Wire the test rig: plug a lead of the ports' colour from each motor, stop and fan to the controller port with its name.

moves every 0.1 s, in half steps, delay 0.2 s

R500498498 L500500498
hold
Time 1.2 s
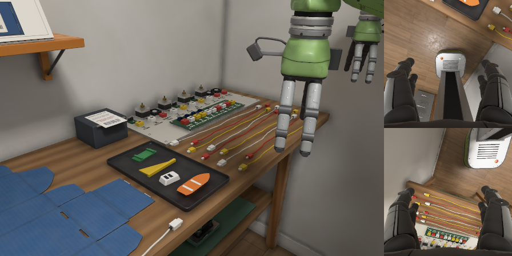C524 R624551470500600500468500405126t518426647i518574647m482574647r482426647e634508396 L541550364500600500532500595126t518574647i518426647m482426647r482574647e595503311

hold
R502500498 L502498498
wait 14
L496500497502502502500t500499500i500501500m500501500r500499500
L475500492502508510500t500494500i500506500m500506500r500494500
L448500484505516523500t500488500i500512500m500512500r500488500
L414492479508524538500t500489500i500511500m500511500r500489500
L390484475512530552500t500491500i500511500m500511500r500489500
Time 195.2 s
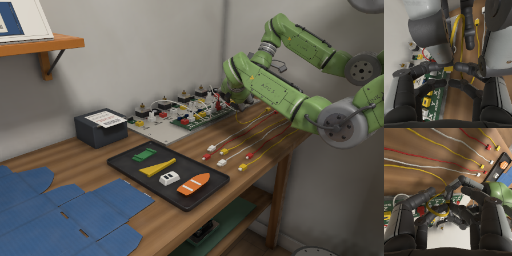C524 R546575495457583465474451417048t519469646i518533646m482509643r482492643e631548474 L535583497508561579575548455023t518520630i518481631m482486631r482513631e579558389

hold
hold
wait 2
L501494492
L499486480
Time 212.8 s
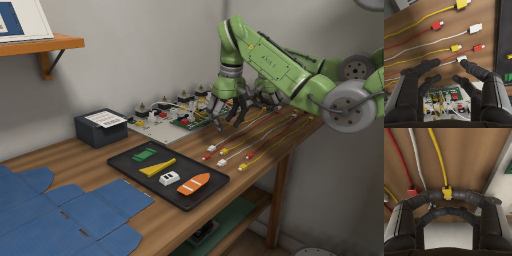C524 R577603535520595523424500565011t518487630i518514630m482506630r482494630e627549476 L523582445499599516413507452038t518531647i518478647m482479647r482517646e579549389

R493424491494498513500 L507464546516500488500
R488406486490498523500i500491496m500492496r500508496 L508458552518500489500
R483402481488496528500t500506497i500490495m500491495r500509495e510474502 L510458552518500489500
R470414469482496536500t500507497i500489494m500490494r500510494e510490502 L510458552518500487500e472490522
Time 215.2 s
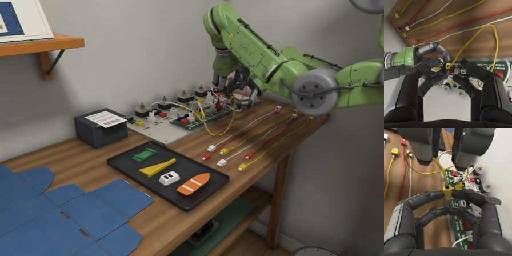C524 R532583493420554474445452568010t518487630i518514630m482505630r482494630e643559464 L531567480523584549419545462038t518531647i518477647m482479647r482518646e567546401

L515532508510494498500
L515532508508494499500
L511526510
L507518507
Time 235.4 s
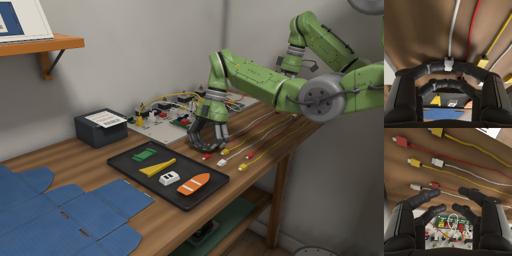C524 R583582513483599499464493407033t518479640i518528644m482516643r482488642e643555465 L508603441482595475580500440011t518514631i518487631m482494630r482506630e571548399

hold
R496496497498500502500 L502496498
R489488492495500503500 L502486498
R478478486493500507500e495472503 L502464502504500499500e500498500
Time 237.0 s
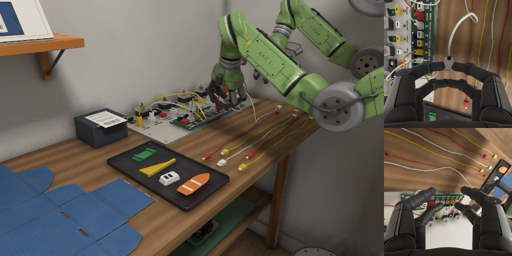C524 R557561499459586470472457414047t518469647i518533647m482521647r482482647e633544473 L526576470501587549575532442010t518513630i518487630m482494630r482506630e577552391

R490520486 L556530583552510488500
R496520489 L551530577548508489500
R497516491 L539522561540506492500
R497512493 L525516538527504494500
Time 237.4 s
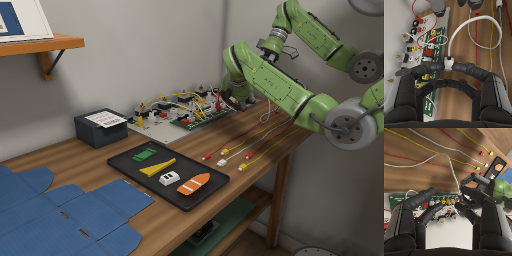C524 R554565496458585468473454415047t518469647i518533647m482521647r482482647e633547473 L537581487512564576574545450010t518513630i518487630m482494630r482506630e582560386

L511508518
L503502505504500499500t500494497i500510494m500509495r500492495
R502498500 Lt500496498i500507496m500505497r500495497
Lt500497499i500506497m500504498r500496498
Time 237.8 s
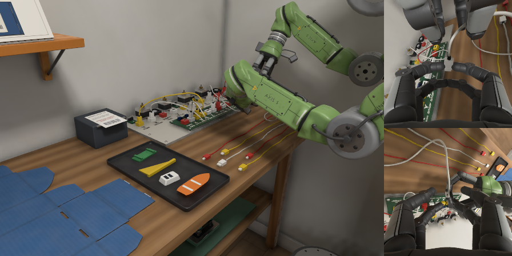C524 R553567495458585468473454415047t518469647i518533647m482521647r482482647e633548472 L540583493515554583575549455010t518513630i518487630m482494630r482506630e583562386

hold
hold
hold
hold
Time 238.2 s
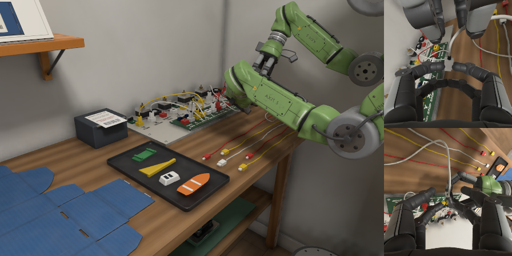C524 R553567496457585468473454415047t518469647i518533647m482521647r482482647e633548472 L540583493515554583575549455011t518514631i518487631m482494630r482506630e583562386

R501506496500502502500 Le502486498
R499516492499504504500
R498524488499506506500 L502500498
R496530487499506506500
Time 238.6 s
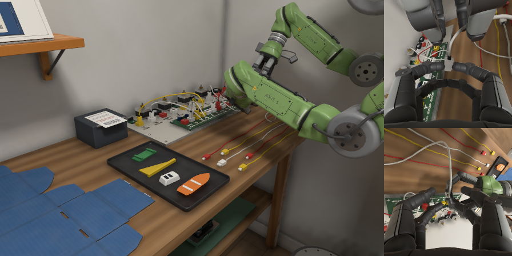C524 R553568495456584468472454416047t518469647i518533647m482521647r482482647e634549471 L540583493515554583575549455011t518514631i518487631m482494630r482506630e583560385

R494528487499504504500
R494524489
R495518491500500502500
R497512493
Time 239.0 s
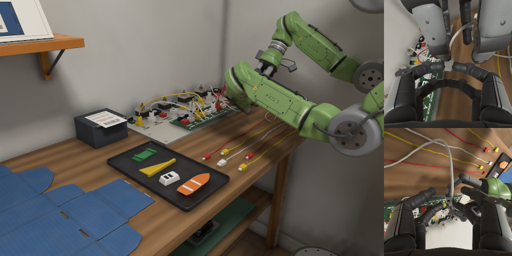C524 R551574493453583469471453417047t518469647i518533647m482521647r482482647e637554469 L541583493515554583575549455011t518514631i518487631m482494630r482506630e583560385

R499506496
hold
hold
hold
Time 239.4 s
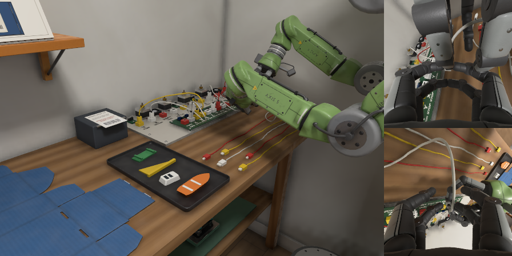C524 R551576492452582469472452417047t518469647i518533647m482521647r482482647e637555469 L541583493515554583575549455011t518514631i518487631m482494630r482506630e583560385

Rm500492500r500508500
Rm500481493r500519492
Rm500481492r500519492
Rm500483492r500517491
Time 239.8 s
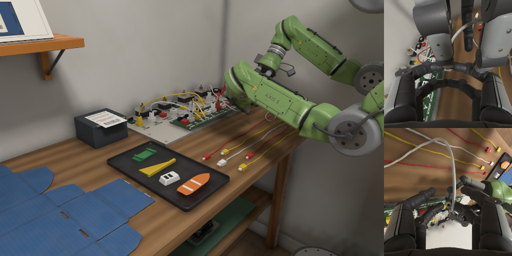C524 R551576492452582469472452417047t518469647i518533647m482513645r482490645e637555469 L540583493515554583575548455011t518514631i518487631m482494630r482506630e583560385

Rm500482490r500518490
hold
hold
hold
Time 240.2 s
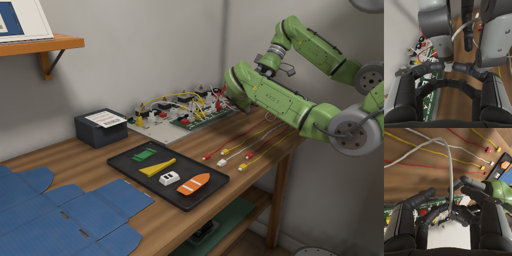C524 R551576492452582469471452417047t518469647i518533647m482510643r482493643e637555469 L540583493515554583575549455011t518514631i518487631m482494630r482506630e583560385

hold
hold
hold
Li500505498
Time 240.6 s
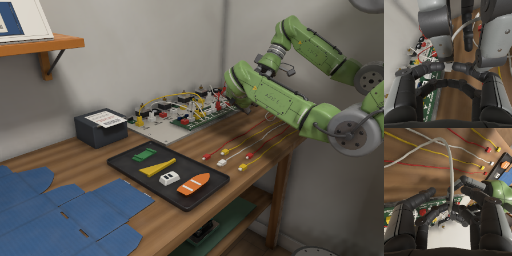C524 R551576492452582469471452417047t518469647i518533647m482510643r482493643e637555469 L540583493515554583575548455011t518514631i518487631m482494630r482506630e583560385

Lt500498499i500503499m500502499r500498499
Lt500501500i500501500m500500501r500500501
Li500499500m500499500r500501500
Lt500502500i500498500m500498500r500502500
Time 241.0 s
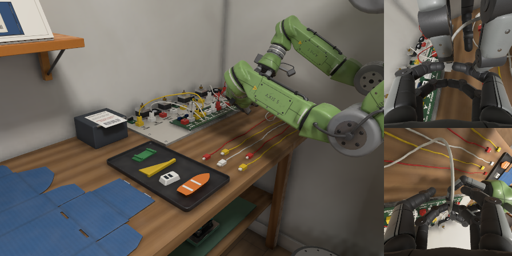C524 R551576492452582469471452417047t518469647i518533647m482510643r482493643e637555469 L540583493515554583575548455012t518514631i518486631m482494631r482507631e583560385

Lt500502500i500498500m500498499r500502499
Lt500503500i500497500m500497500r500503500
Lt500508500i500492500m500487500r500513500
Lt500505500i500494500
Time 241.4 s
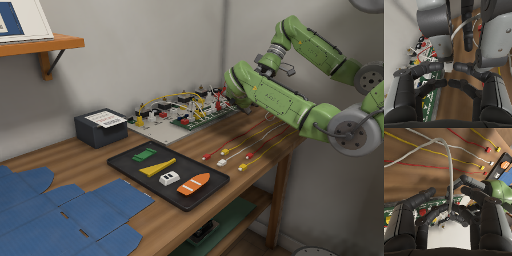C524 R551576492452582469472452417047t518469647i518533647m482510643r482493643e637555469 L541583493515554583575548455017t518517631i518484631m482491630r482509630e583560385

Lt500502500i500497500
hold
hold
hold
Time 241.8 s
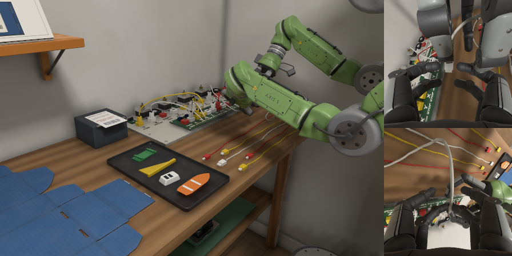C524 R551576492452582469472452417047t518469647i518533647m482510643r482493643e637555469 L541583493515554583575548455027t518522631i518479631m482479631r482521630e583560385

hold
hold
L500492490
L497484477
L501480456498506502500
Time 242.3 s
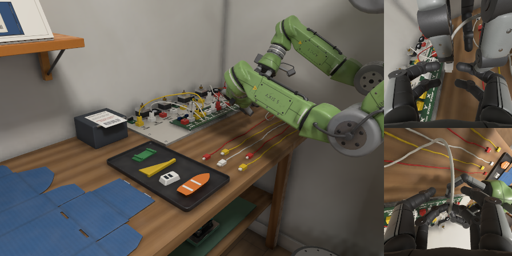C524 R551576492452582469472452417047t518469647i518533647m482510643r482493643e637555469 L540582492515554583575548455027t518521631i518479631m482479631r482521630e583560385

L506478434491514505500
R498492502498508498500 L518490424484528510500
R491484507495518493500 L529508428478540513500
R481474515491528491500 L537520433474548514500
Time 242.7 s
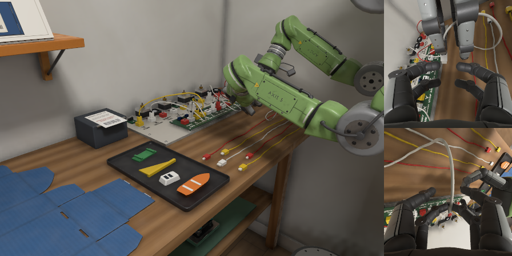C524 R550575492452582470470452418047t518469647i518533647m482510643r482493643e637554469 L542579480521559578568548445027t518521631i518479631m482479631r482521630e587558383

R474464522488540486500 L536522435474550514500
R470460524486548484500 L528520436473550516500
R467460519484550483500 L520518436475550520500
R467468517484550483500 L507514438478550523500
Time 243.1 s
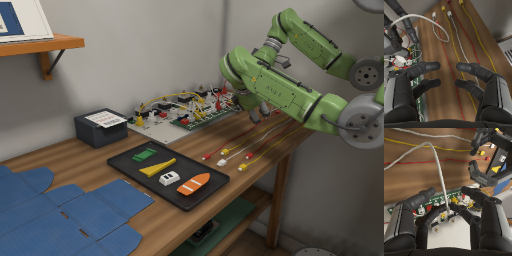C524 R545569497453585475445450433047t518469647i518533647m482510643r482493643e632549472 L549584466537574556540542418026t518521631i518479631m482479631r482521630e585554384

R468476513487550482500 L497512439482550524500
R468486509487550482500 L487510441484550526500
R467492505486550484500 L478508446486550528500
R465496503486550484500 L471504451487550530500
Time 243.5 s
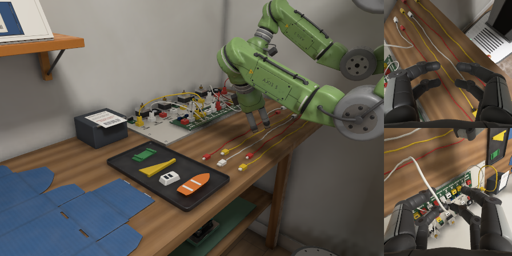C524 R539564500456588482422453460047t518469647i518533647m482510643r482493643e626544475 L549587454539585535507536407026t518521631i518479631m482479631r482521630e584551386

R464500500486550484500 L468500459491550531500e493484505
R465504501486550484500e463480506 L464496468495550530500e495488503
R466504499486550484500 L461492478499550530500e495494505
R466506499484550483500e477490503 L457490487501548531500e493502505
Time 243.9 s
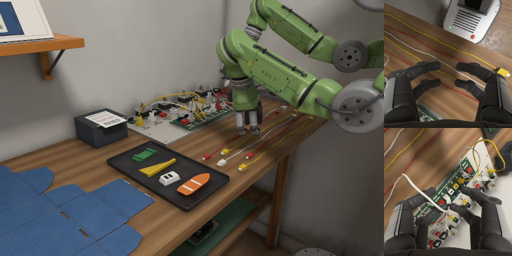C524 R530564501463592487407462500047t518469647i518533647m482510643r482493643e617538477 L541587444527595516462525411026t518521631i518479631m482479631r482521630e582547387

R466504499484550483500e458476508 L454486497505548531500e491508507
R466506499484550483500e456472509 L453486503508548529500e491514509
R464504500486550484500 L452482509510548530500e489512508
R464510499486550484500 L456484507508542526500e491510507
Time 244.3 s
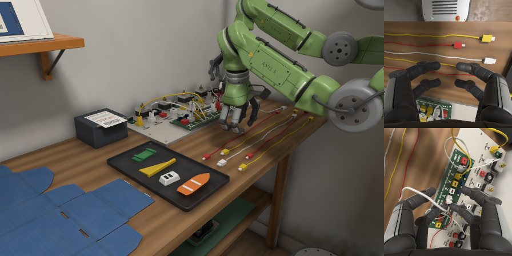C524 R523566501470595489410477538047t518469647i518533647m482510643r482493643e608532479 L531585442510599513429516431026t518521631i518479631m482479631r482521630e580549388

R466518499486550484500 L467486505507532521500e493508505
R474540500488540486500 L481490503504520513500e498506502
R484568500493524493500
R494568499498512498500
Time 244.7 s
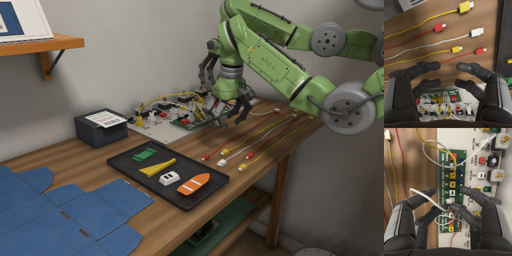C524 R516571501479597488427492567047t518469647i518533647m482510643r482493643e599528481 L523583444499599516413507451026t518521631i518479631m482479631r482521630e579550389

R502546498500504500500
R504520499
hold
hold
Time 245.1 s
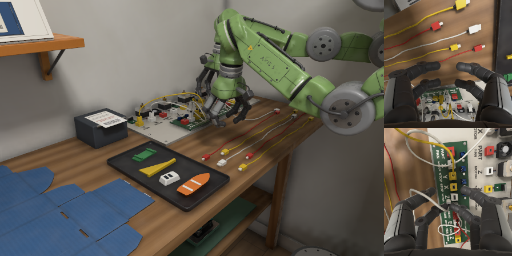C524 R515582501480597488430494571047t518469647i518533647m482510643r482493643e599532480 L523582444499599516413507452026t518521631i518479631m482479631r482521630e579550389

hold
hold
R493504507498498500500
R484510514496494497500
R481514517497494495500
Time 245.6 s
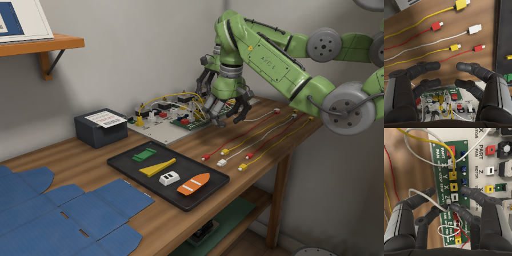C524 R514582501480597488430494571047t518469647i518533647m482510643r482493643e598532481 L523582444499599516413507452026t518521631i518479631m482479631r482521630e579550389

R481512515497494495500 L500500500
R491508509
R500504502
hold
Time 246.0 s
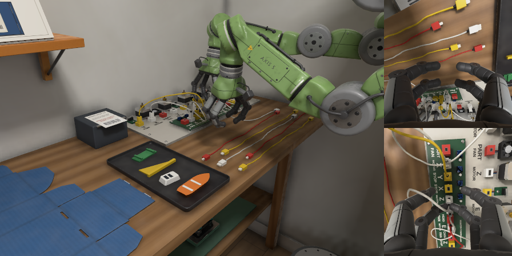C524 R510585504483597484427499568047t518469647i518533647m482510643r482493643e592529484 L522583444499599516413507452026t518521631i518479631m482479631r482521630e579550389

R502500498
hold
hold
R502498500
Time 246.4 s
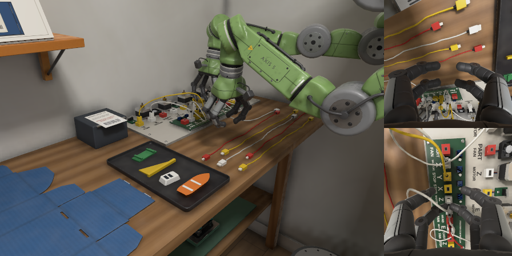C524 R511586504483597484427498568047t518469647i518533647m482510643r482493643e593529484 L523582444499599516413507452026t518521631i518479631m482479631r482521630e579550389

hold
hold
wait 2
R504498501
hold
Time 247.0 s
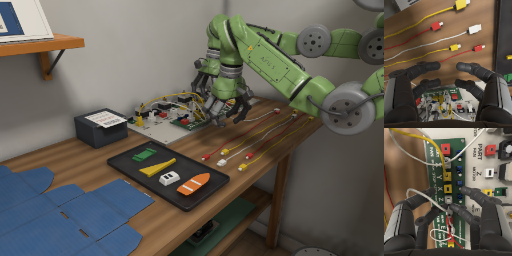C524 R511586504483597484427498568047t518469647i518533647m482510643r482493643e593529484 L523582444499599516413507452026t518521631i518479631m482479631r482521630e579550389

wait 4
R500498498
hold
R500502498
R502504500
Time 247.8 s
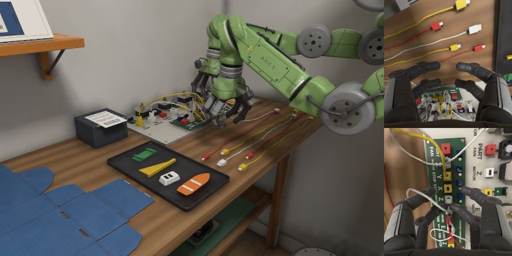C524 R511586504483597484427498568047t518469647i518533647m482510643r482493643e593529484 L523582444499599516413507452026t518521631i518479631m482479631r482521630e579550389

R504504501
R504504501
R504504501
R502504500
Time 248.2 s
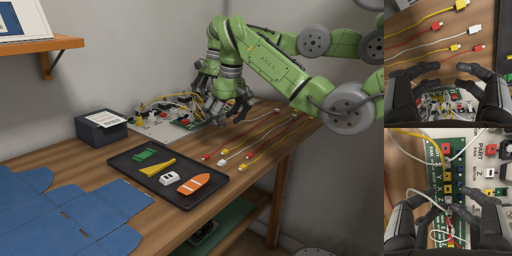C524 R511587504483597484427498568047t518469647i518533647m482510643r482493643e593530484 L523582444499599516413507452026t518521631i518479631m482479631r482521630e579550389

R502504500
hold
hold
R503512496498498500500
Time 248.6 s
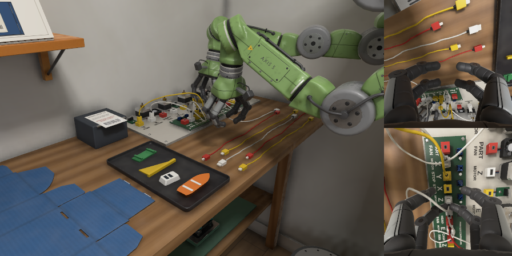C524 R511587504483597485427498568047t518469647i518533647m482510643r482493643e593530484 L523582444499599516413507452026t518521631i518479631m482479631r482521630e579550389

R503520494498496500500
R505528495
R507534493
R507536491
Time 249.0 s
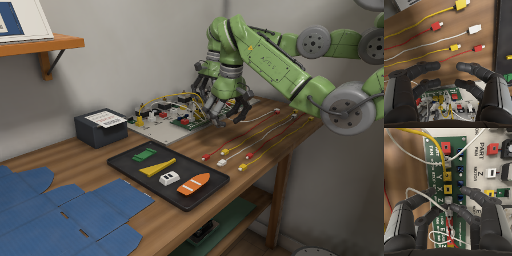C524 R511588504483597484426498567047t518469647i518533647m482510643r482494642e593531484 L523582444499599516413507452026t518521631i518479631m482479631r482521630e579550389

R505532491
R507532491
hold
hold
